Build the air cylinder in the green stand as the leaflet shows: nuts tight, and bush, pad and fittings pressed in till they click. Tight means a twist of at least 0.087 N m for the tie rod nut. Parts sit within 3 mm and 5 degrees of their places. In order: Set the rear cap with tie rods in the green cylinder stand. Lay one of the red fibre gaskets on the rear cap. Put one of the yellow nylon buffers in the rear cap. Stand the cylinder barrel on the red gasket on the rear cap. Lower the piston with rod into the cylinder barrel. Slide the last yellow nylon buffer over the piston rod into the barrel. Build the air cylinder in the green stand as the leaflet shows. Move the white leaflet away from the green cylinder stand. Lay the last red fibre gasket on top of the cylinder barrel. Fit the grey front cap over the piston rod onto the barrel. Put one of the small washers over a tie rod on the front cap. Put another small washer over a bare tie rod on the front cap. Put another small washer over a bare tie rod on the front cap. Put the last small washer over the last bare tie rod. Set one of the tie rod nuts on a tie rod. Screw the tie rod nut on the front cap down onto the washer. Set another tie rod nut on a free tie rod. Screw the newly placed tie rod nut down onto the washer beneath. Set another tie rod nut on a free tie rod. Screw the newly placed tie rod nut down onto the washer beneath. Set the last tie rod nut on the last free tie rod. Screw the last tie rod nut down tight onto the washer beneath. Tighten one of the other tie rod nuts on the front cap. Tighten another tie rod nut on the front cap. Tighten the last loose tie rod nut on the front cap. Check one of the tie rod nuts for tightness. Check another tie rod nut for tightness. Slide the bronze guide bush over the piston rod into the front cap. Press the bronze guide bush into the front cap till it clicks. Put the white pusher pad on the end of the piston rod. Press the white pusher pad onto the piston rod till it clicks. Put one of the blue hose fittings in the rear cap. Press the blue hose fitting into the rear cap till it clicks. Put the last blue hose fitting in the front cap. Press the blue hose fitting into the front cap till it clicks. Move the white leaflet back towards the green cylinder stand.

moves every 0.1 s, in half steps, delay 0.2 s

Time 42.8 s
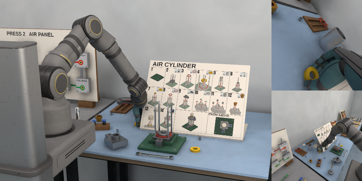C516 R496650653500600500510500600029t512515605i517556605m503556605e454543602

R500390500
R503374497
R510366482500502500500
R518370464500504500500
R529388436500508500500
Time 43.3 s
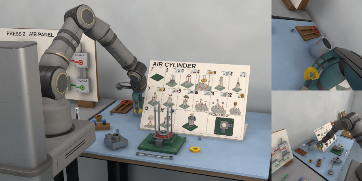C516 R496632653500600500510500600029t512516604i517557605m503557606e448532596

R542408413499512502500
R550432393499516502500
R557446383499516502500
R559462377500516500500
R560474376500516500500
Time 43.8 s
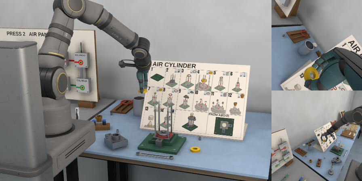C516 R502610642500600501515499599028t512516604i517557605m503557606e443520582

R560488376498516499500
R558500379497516501500e519500486
R550516399497514501500e524508499
R536528426500510500500e527512509
R520526459500506500500
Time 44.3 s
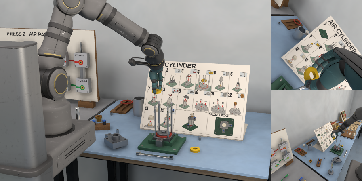C516 R515603615500600501527499596028t512516604i517557605m503557606e445517573

hold
hold
hold
hold
hold
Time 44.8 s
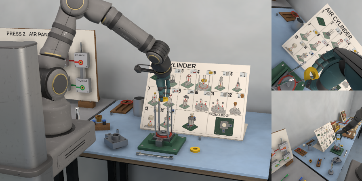C516 R521607603500600500533500594028t512516604i517557605m503557606e449519574

R501500503
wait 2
R499500502
hold
Rt500514498m501494498
hold
R502504501
R502512501
R501526503
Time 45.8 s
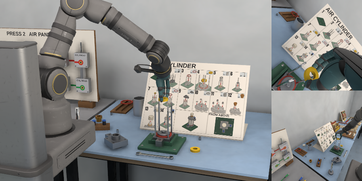C516 R520607603500600500533500594029t512515605i517556605m504556606e449519574

R501540503
R500558500
R502578501
R500594500
R499602502
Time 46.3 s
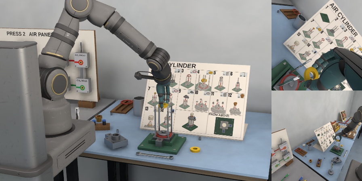C516 R521615603500600500533500594029t512515605i517556605m504556606e451521577

R499594502
R500574500
R500548500
R500524500
hold
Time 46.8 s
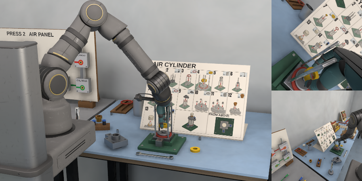C516 R521634603500600500533500594029t512515605i517556605m504556606e461530583

hold
hold
R502504501t502514498i500492498
R502510501
R502514501
R500514500
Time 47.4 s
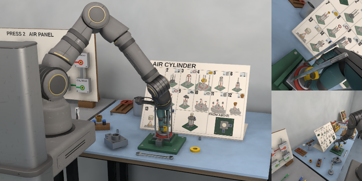C516 R521636603500600500533500594029t512515605i517556605m504556606e463531583

hold
R500506500
hold
hold
hold
Rt501511498i500494498m500496498
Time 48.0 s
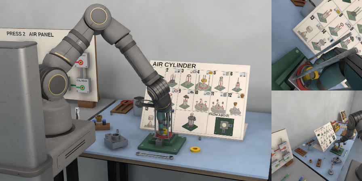C516 R521639603500600500533500594029t513515605i517556605m504556606e464533584

Rt500504500i500498500m500499500
Rt500499500i500501500m500501500
Rt500499500i500501500m500501500
Rt500498500i500502500m500502500
Rt500498500i500502500m500503500
Rt500495500i500507500m500507500
Ri500509500m500509500
Rt500498500
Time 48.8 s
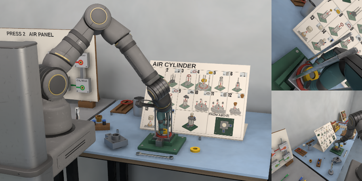C516 R521639603500600500533500594034t513513605i518559606m504559606e464533584

hold
Rt500501500
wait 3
R501482503t500495500i500506500m500506500
R501462503t500490500i500512500m500512500
R501430503t500487499i500513499m500513499
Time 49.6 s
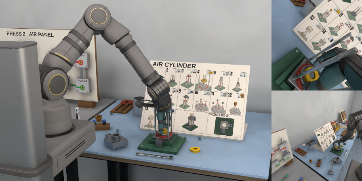C516 R521639603500600500533500594045t513510605i518568606m504568606e464533584

R499408502i500509499e450454479
R500388500e442450473
R500380500i500502500m500502500
R500372500
R499370502
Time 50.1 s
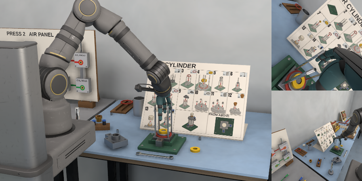C516 R521621604500600500533500594072t512497604i518581605m504581605e457525580

R499364502
R499362502
R500358504
R496362514
R488380554
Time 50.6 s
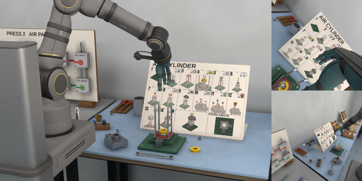C516 R520593604500600500533499594073t512497604i518582605m504582605e444516570

R474404600
R463434641500502500500
R458458658
R458476665500502500500
R457488666e499522578
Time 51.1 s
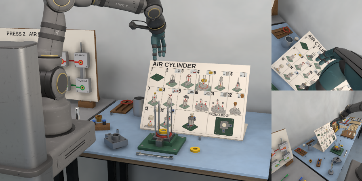C516 R517571617500600500533500594073t512496604i518582605m504582605e438514565

R457498666500502500500e499532589
R455506666
R455514666
R457524662
R459542656502502501500
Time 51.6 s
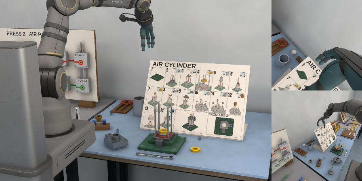C516 R506568656500600499535501594073t512496604i518582605m504582605e438519581

R464562644
R476588603
R489608556
R497622516
R502624501e495518517
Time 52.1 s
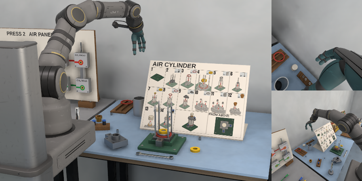C516 R498578685500600499535501594073t512497604i518582605m504582605e441534600

R502626496e498522519
R503624499
R501624498
R503620499
R501602498
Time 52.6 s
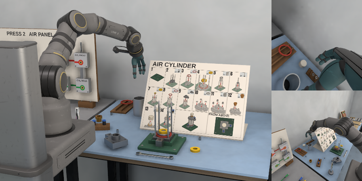C516 R498605687500600500535500594073t512497604i518582605m504582605e441539605

R501580498
R501546498
hold
hold
hold
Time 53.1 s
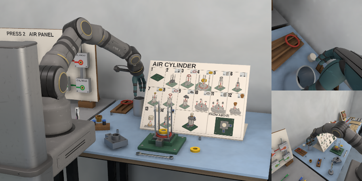C516 R498626687500600500535500593073t512496604i518582605m504582605e445546608

hold
hold
hold
R501498498
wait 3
R503518499
R503536499
R503550499
R500548500
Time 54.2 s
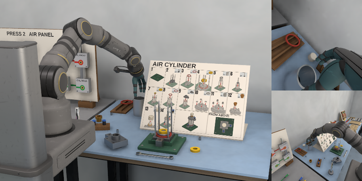C516 R498627687500600500535500594073t512496604i518582605m504582605e445546608

R500540500
R500530500
R500518500
hold
hold
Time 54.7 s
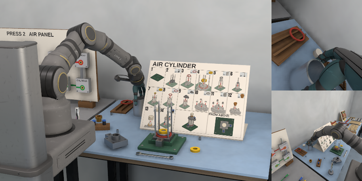C516 R498637687500600500535500594073t512496604i518582605m504582605e448550609

hold
Rt500504500i500496500m500497500
Rt500506500i500494500m500495500
Rt500506500i500494500m500495500
Rt500506500i500494500m500495500
Rt500506500i500494500m500495500
Rt500506500i500494500m500495500
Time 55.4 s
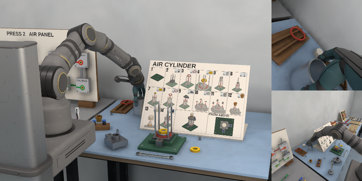C516 R498637687500600500535500593064t513502604i518577605m504578605e448551609

Rt500505500i500494500m500495500
Rt500500501i500499500m500495500
Rm500495500
Rt500505500i500497500m500499500
Rt501515499i500492500m500498500
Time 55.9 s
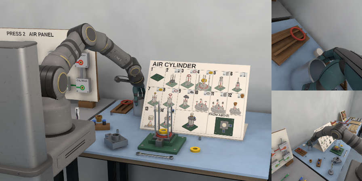C516 R498637687500600500535500593054t513505605i518572605m504571605e448551609

Rt501522497i500488499m500496499
Rt501523497i499486499m500494499
Ri499485499m500492499
hold
Ri499485498
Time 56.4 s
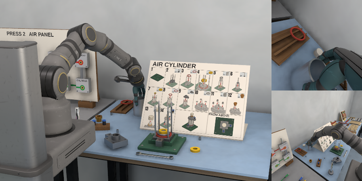C516 R498637687500600500535500593050t512508605i518570605m503571605e448551609

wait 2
R500484500
R500466500
R500438500
R501416498
R503392499e471458486
R501374498e468456482
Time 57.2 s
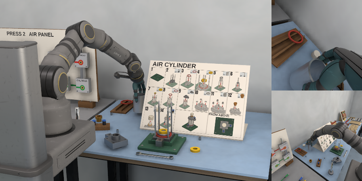C516 R498631687500600500535500594050t512508605i518570605m503571605e447549609

R500364500
R500358500
R500358500
R501360498
R500360500
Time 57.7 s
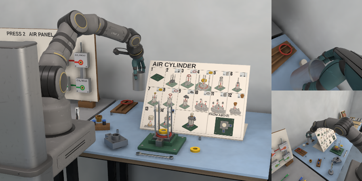C516 R498604687500600500535500594050t512508605i518570605m503571605e441539605

R500360500
R502360501
R502364494
R511378465
R518398432
